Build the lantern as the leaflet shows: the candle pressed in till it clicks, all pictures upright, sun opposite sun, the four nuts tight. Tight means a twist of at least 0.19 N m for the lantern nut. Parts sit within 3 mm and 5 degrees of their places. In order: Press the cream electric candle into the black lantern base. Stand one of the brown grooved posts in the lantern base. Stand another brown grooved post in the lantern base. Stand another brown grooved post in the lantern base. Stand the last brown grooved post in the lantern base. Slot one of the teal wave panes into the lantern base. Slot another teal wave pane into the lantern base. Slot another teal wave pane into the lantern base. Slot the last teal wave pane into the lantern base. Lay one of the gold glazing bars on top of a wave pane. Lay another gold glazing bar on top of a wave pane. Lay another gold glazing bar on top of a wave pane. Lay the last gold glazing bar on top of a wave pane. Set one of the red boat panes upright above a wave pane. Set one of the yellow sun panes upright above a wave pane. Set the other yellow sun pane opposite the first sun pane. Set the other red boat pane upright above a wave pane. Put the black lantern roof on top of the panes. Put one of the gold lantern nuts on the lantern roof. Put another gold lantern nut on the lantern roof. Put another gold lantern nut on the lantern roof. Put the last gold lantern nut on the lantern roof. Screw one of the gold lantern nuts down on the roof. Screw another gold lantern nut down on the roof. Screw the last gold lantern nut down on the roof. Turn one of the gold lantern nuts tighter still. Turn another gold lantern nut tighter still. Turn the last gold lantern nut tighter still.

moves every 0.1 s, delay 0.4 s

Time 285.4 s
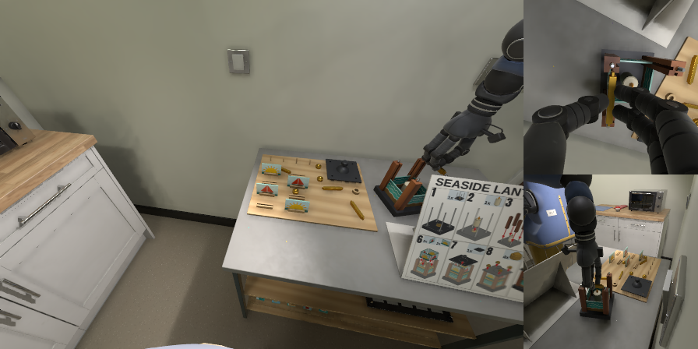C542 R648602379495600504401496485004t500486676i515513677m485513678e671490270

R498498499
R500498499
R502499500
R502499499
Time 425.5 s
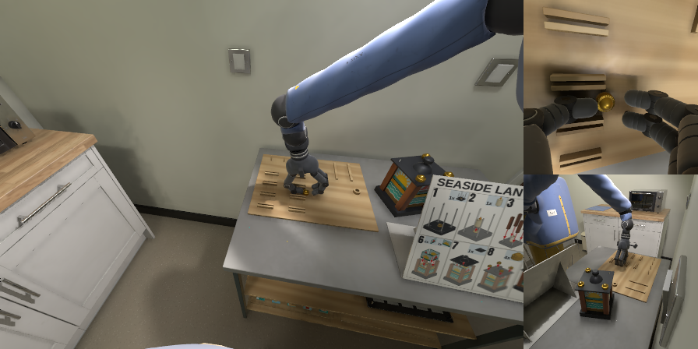C542 R548643385529596496594471484031t500472659i515526661m485526660e593494337

R499483499501500510500
R499489499502500514500
R499495499503500516500
R498499499503500515500
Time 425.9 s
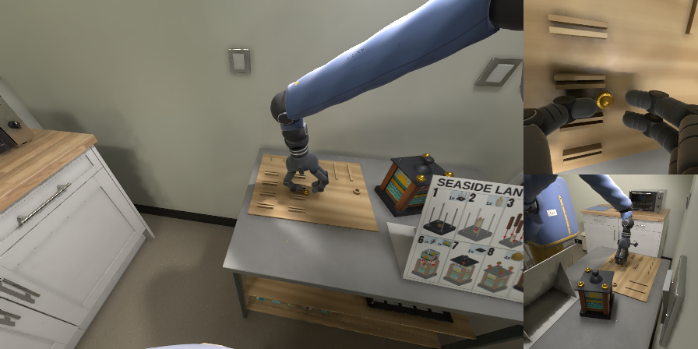C542 R547637385527596496595473484033t500472659i515527661m485527660e595491335

R498503499502500511500
R498505499501500507500
R498503499
hold
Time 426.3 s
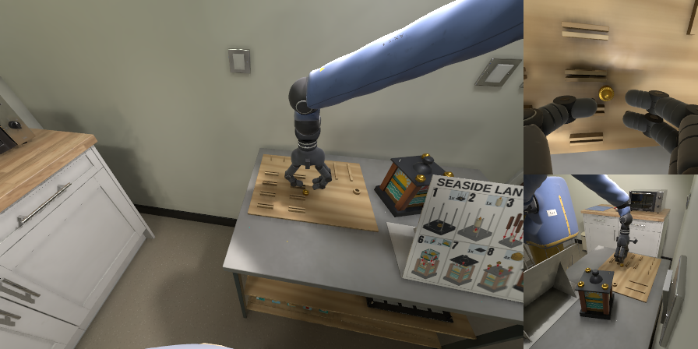C542 R547634386509600499598491483033t500471659i515527661m485527660e615492328

hold
hold
R499504500
R499509500
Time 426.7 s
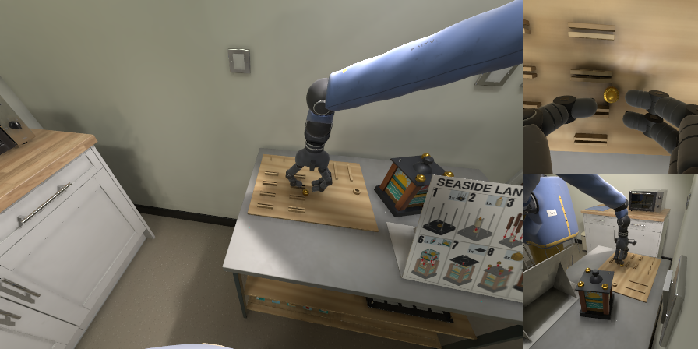C542 R546636385501600500599500483033t500471659i515527661m485527660e620495327

R499515500
R499518500e501513506
R499516499e501511505
R500511499e500508504
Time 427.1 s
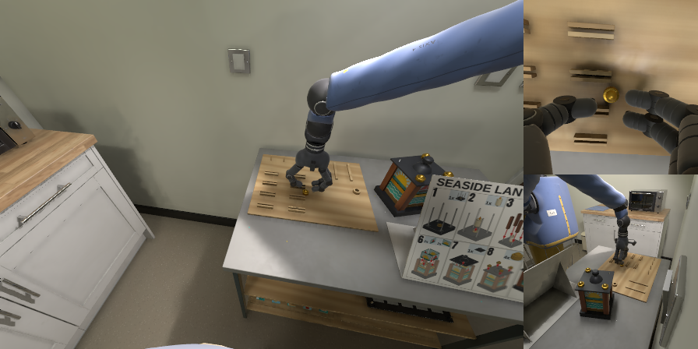C542 R546638386500600500599500483033t500471659i515527661m485527660e620497327

Re501505502
hold
hold
hold
